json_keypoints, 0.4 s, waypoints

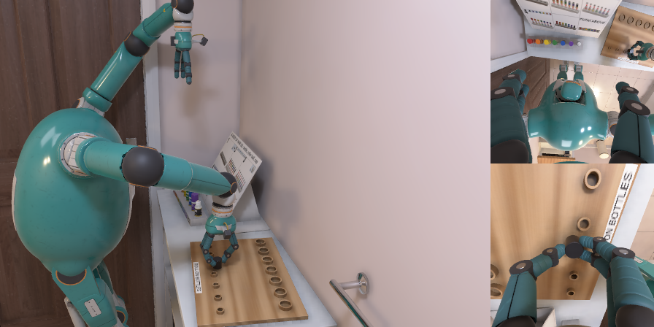R 350 -394 46, -6 1 -100, -100 0 6, 17, tips 0 -17 144, 12 17 146, -12 17 146. L 340 -4 528, 0 0 -100, 0 -100 0, 126, tips 0 75 145, 12 -74 147, -12 -74 147. Base. Camera 30 -1487 723, 32 89 -32, 94 -33 3
{"right": {"points": [358.1, -394.9, 165.8, 368.7, -394.0, 44.9, 332.1, -394.1, 47.3], "thumb": [0.0, -16.8, 143.8], "index": [11.5, 17.5, 145.7], "middle": [-11.5, 16.5, 145.7]}, "left": {"points": [339.6, -4.1, 648.2, 339.9, -77.2, 528.2, 340.0, 68.9, 528.2], "thumb": [0.0, 75.1, 145.4], "index": [11.5, -74.1, 146.5], "middle": [-11.5, -74.1, 146.5]}, "base": [0.0, 0.0, 0.000]}

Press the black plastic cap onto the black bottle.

{"right": {"points": [361.2, -348.6, 239.4, 364.5, -347.7, 118.9, 342.3, -347.8, 120.3], "thumb": [0.0, 1.3, 135.4], "index": [11.5, 1.9, 140.2], "middle": [-11.5, 0.8, 139.7]}, "left": {"points": [339.4, -3.9, 648.2, 339.8, -77.0, 528.2, 339.9, 69.1, 528.2]}, "base": [-0.2, -0.2, 0.000]}
